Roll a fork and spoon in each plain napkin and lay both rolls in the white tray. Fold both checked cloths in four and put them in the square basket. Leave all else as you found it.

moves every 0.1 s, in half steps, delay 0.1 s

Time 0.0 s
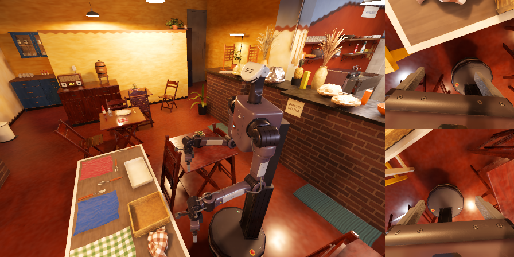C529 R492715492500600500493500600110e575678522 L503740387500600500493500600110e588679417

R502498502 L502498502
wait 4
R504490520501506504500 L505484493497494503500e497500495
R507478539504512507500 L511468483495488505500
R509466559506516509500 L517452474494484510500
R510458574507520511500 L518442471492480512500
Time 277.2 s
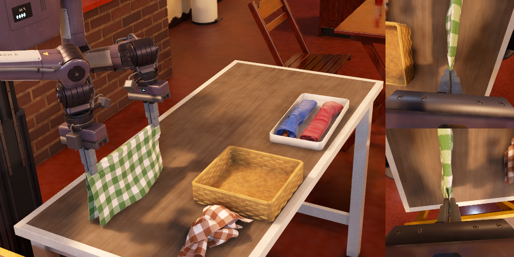C527 R423690568507600496587492451002e357604534 L458690629507600496413508549003e395663693

R542482530499500497500e555468514 L542482530
R547488534e563466521 L545490534
R549494535e563470525 L551496536
R551498536e565478532 L552500538
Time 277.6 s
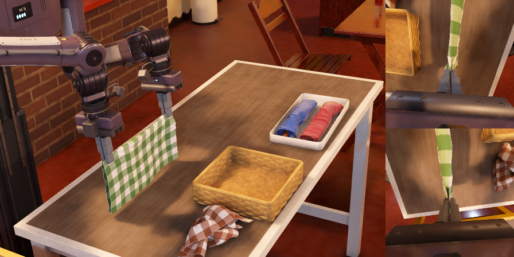C527 R434687574509599495586490451002e368597537 L468687635508600495414510549003e397663691

R553500536e563480536 L552500538
R551500536 L550500538
R551498536 L550500538
R548498537 L551498536
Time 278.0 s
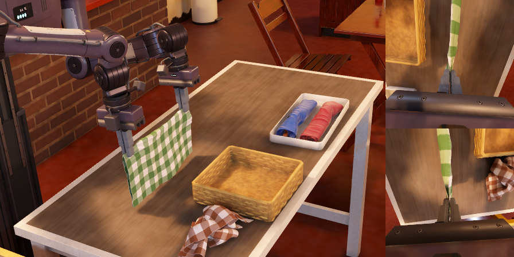C527 R446687582509600495586490451002e382593544 L480687643508600495414510549003e401662688

R548500537 L553498536
R549500535 L549500535
R539500527 L538500529
R525498520 L525498520
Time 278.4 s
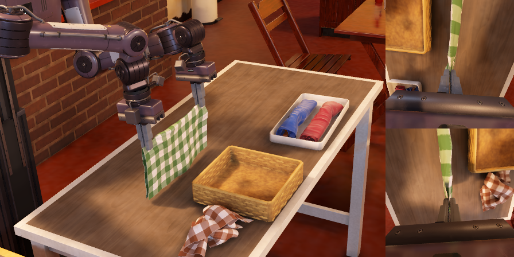C527 R457687589509600495586490451002e392595553 L491688650508600495413510549003e407661687

R509498510 L509498510
hold
hold
R497498497
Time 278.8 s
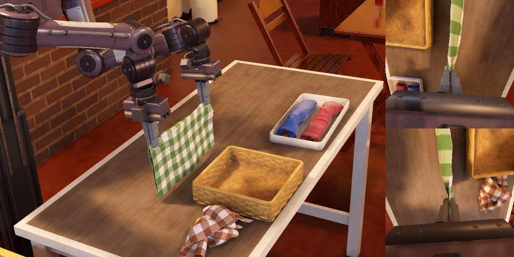C527 R459687591509599495586490451002e395595556 L494688652509599495414510549003e410661687

hold
R498498499498500499500
hold
L498498499
